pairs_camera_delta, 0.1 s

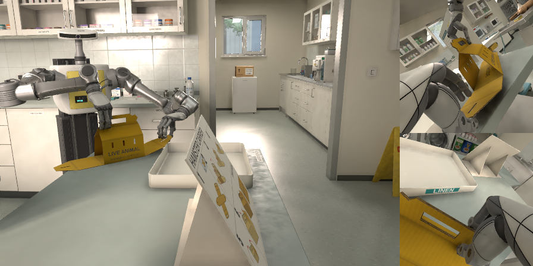R -387 -29 1319, 3 95 31, 58 24 -78, 0, tips 16 32 132, 24 46 133, 6 47 133, -11 51 131. L -169 20 1526, -24 95 -17, 51 27 82, 41, tips 14 -21 134, 25 -78 135, 6 -79 136, -11 -79 131. Base. Camera 1236, -2 -97 -22

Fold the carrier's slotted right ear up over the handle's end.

R: position x=-5 y=+18 z=+11 rotation rx=+0.0 ry=+0.0 rz=+0.3 thumb thumb_x=-9 thumb_y=+32 thumb_z=-14 index index_x=-4 index_y=-12 index_z=-6 middle middle_x=-2 middle_y=-13 middle_z=-9 ring ring_x=+0 ring_y=+0 ring_z=+0 | L: position x=-12 y=-34 z=-16 rotation rx=-1.4 ry=+0.3 rz=+1.0 grip=-1 thumb thumb_x=+0 thumb_y=-2 thumb_z=+0 index index_x=-1 index_y=+0 index_z=+0 ring ring_x=+0 ring_y=+0 ring_z=+0 | base forward=+0 left=+0 turn_left=+0.0
